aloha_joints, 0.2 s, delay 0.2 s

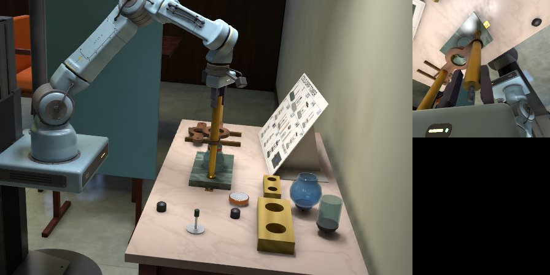R joints -30 37 -63 86 6 92 143, 578 -69 265, 0 0 -100, -44 -90 0, 35. Torso joints 417. Camera 670 -1548 702, -7 94 -35, 99 10 7
[-0.526, 0.652, -1.095, 1.508, 0.113, 1.599, 2.500, 0.48, 0.417]

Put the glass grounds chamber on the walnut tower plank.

[-0.515, 0.623, -1.099, 1.442, 0.042, 1.691, 2.488, 0.48, 0.417]
